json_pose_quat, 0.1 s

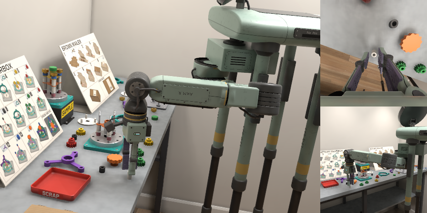R 533 323 41, 0 0 -100, 8 -100 0, 25. Base. Camera 694 1427 600, -19 -93 -31, -98 17 10
{"arm": {"position": [0.533, 0.323, 0.041], "rotation": [0.000, -0.999, -0.039, 0.002], "gripper": 0.025}, "base": [0.000, 0.000, 0.000]}

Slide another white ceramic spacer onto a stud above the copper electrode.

{"arm": {"position": [0.533, 0.323, 0.030], "rotation": [0.004, -0.999, -0.039, 0.001], "gripper": 0.009}}
